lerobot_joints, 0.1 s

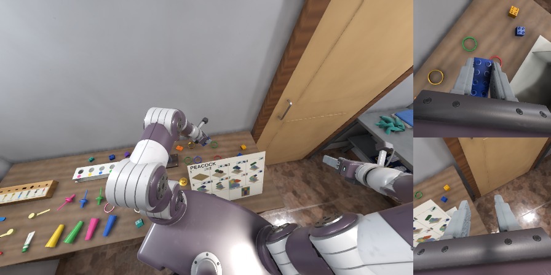R joints 45 8 0 133 79 37 58, 411 -358 418, 70 13 -70, 18 -98 0, 43. L joints 12 -3 81 72 79 24 61, 479 189 214, 47 -30 -83, -55 -83 -1, 30. Torso joints 814. Base. Camera 11 24 901, 56 20 -80, 34 -94 0
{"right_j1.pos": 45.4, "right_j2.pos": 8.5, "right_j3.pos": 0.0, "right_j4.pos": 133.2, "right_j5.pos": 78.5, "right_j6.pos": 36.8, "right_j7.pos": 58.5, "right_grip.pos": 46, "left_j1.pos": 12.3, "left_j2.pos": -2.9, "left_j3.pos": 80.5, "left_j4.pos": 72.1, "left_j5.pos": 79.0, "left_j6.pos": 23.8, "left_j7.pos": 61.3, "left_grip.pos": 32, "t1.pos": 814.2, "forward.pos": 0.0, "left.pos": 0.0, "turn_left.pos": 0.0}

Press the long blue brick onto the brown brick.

{"right_j1.pos": 45.4, "right_j2.pos": 8.5, "right_j3.pos": 0.0, "right_j4.pos": 133.2, "right_j5.pos": 78.5, "right_j6.pos": 36.8, "right_j7.pos": 58.5, "right_grip.pos": 46, "left_j1.pos": 12.3, "left_j2.pos": -2.9, "left_j3.pos": 80.5, "left_j4.pos": 72.1, "left_j5.pos": 79.0, "left_j6.pos": 23.8, "left_j7.pos": 61.4, "left_grip.pos": 0, "t1.pos": 814.2, "forward.pos": 0.0, "left.pos": -0.1, "turn_left.pos": 0.0}
